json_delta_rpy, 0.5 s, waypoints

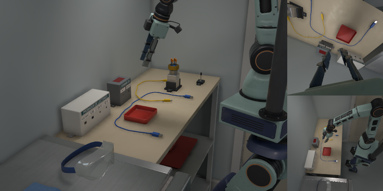R 471 155 251, 35 12 -93, -79 57 -23, 40. Base. Camera -446 1107 652, 64 -66 -40, -72 -69 -2

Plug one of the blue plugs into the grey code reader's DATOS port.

{"arm": {"position": {"x": 4.2, "y": -150.9, "z": -82.1}, "rotation": {"roll": 2.3, "pitch": 7.4, "yaw": -23.4}}, "base": {"forward": -0.3, "left": -0.1, "turn_left": 0.0}}
